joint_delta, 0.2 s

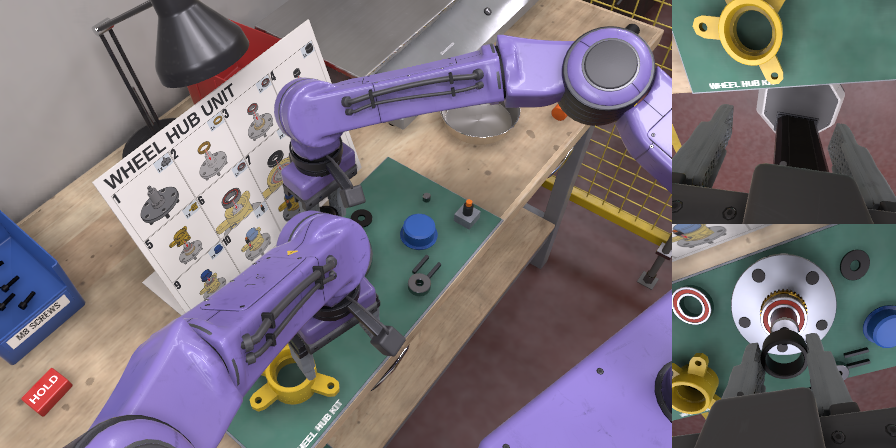R joints 111 -1 65 63 -31 -95 77, 550 44 145, 0 0 -100, 13 -99 0, 38. L joints 157 35 35 132 -31 -69 78, 361 154 158, 0 0 -100, 0 -100 0, 84. Torso joints 791. Base. Camera 40 319 888, 52 -30 -80, -57 -82 -7

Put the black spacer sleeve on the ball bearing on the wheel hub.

R492499496498492509495490 L499499500499500500500500 B500500500
